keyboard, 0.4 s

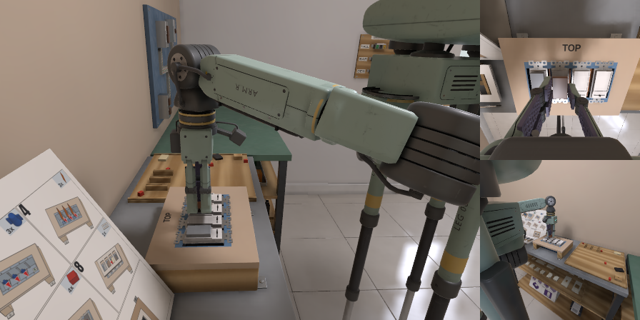R -71 286 516, 0 100 0, -6 0 100, 27. Base. Camera 405, 1 37 93, 100 -2 0

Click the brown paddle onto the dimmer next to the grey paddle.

> f3 x7
